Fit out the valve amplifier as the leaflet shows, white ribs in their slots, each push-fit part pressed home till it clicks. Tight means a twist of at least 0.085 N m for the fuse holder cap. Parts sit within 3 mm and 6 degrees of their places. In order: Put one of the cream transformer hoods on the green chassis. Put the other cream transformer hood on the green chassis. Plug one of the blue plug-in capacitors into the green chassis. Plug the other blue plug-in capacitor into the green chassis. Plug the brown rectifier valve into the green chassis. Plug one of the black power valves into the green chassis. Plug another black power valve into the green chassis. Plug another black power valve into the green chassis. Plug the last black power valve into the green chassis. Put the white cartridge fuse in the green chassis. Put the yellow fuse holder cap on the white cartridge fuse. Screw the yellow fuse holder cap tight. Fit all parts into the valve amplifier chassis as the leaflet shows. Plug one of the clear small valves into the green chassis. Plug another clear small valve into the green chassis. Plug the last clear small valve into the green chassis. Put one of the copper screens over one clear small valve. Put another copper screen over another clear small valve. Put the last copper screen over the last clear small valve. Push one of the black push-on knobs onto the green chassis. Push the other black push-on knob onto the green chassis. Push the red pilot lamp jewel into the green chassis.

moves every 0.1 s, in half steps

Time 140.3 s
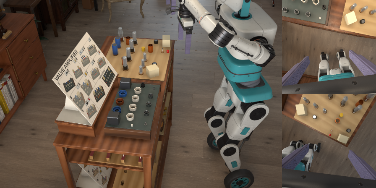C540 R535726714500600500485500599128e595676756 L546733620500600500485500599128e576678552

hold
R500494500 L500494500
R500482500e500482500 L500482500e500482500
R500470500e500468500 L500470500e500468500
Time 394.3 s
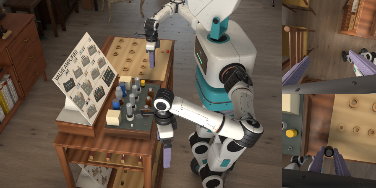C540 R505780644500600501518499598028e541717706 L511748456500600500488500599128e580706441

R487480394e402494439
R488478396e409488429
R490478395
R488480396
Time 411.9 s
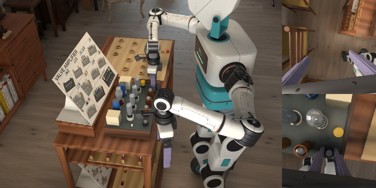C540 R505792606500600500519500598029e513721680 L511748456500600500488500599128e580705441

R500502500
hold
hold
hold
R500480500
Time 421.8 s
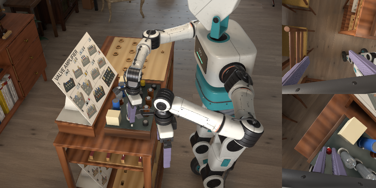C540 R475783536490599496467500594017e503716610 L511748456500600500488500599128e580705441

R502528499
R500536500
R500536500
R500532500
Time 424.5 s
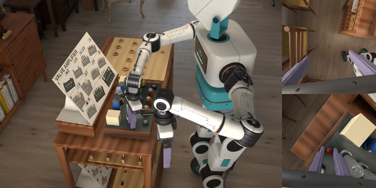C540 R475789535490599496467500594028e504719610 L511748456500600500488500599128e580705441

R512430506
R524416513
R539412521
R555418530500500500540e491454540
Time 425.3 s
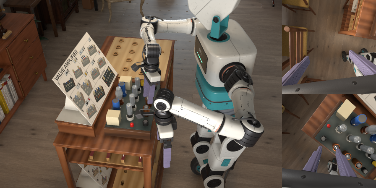C540 R499758548490599496467500594055e501703623 L511748456500600500488500599128e580705441

R575462538502500499540
R562470533502500499540
R543484523500500497540
R528500515500500497540
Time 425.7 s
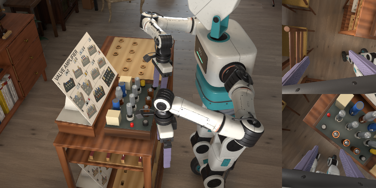C540 R511753554490599496466500594080e501700628 L511748456500600500488500599128e580705441

R512504506500500497540
R503502500502500499537
hold
hold
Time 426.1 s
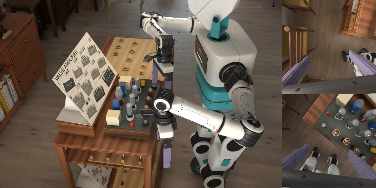C540 R511753554490599497467500594128e501700628 L511748456500600500488500599128e580705441

hold
hold
hold
hold
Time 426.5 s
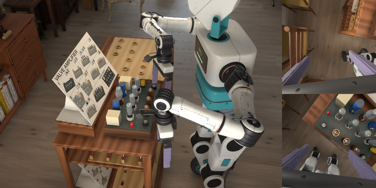C540 R511753554490599497467500594128e501700628 L511748456500600500488500599128e580705441

hold
hold
hold
hold
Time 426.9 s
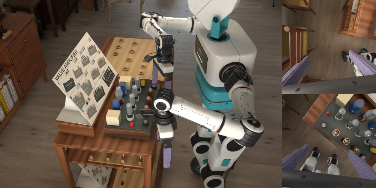C540 R511753554490599497467500594128e501700628 L511748456500600500488500599128e580705441

done
